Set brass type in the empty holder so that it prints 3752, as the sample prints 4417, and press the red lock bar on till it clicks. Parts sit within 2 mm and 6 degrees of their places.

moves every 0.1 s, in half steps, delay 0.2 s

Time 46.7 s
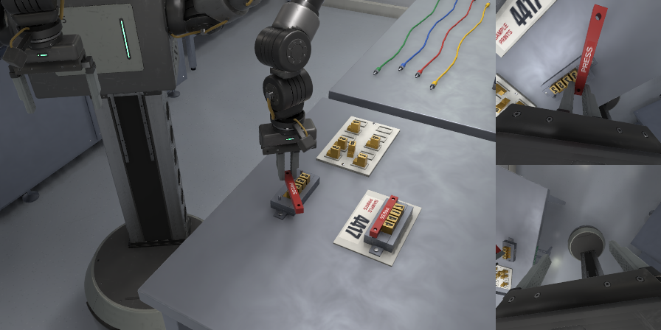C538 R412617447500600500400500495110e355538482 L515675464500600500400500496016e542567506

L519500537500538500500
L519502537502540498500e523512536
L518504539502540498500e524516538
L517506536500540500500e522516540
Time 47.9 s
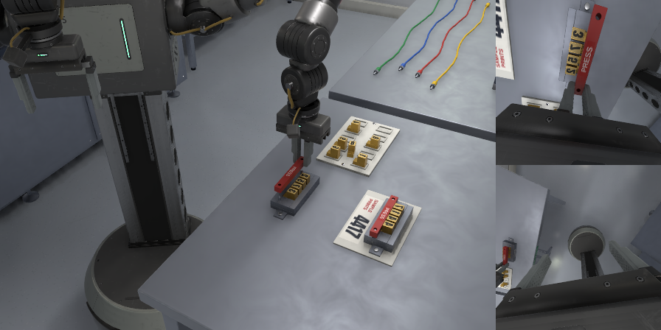C538 R412617446500600500400500495110e355538482 L523681480500600500416500554016e552575521

hold
hold
L500506500
L500512500
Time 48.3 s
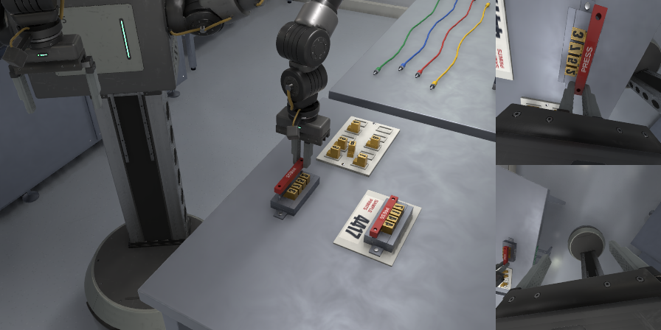C538 R412617446500600500400500495110e355538482 L523681480500600500416500554016e552575521

L500516500
L500514500
L500512500
L500512502
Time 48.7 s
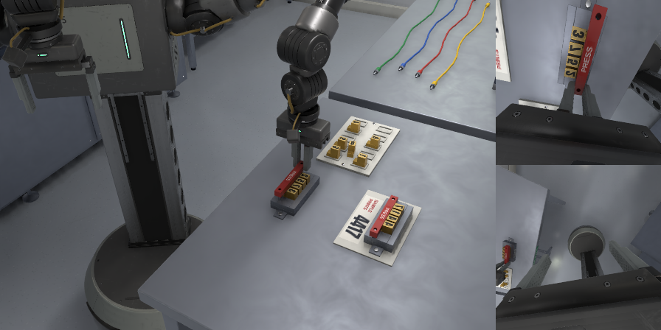C538 R412617446500600500400500495110e355538482 L523684480500600500416500553016e552577519

L500512502
L500512500
L500512500
L500510500
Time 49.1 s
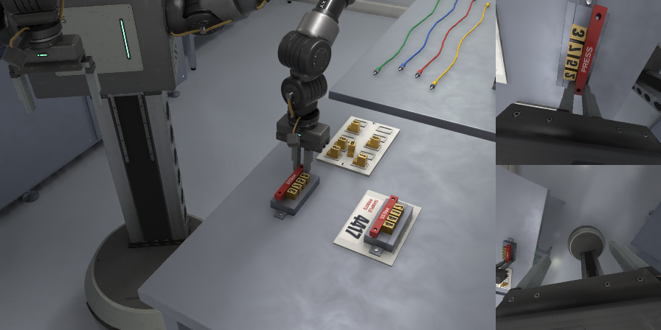C538 R412617447500600500400500495110e355538482 L523687480500600500416500553016e552578518

L500508500
L500508500
L500508500
hold
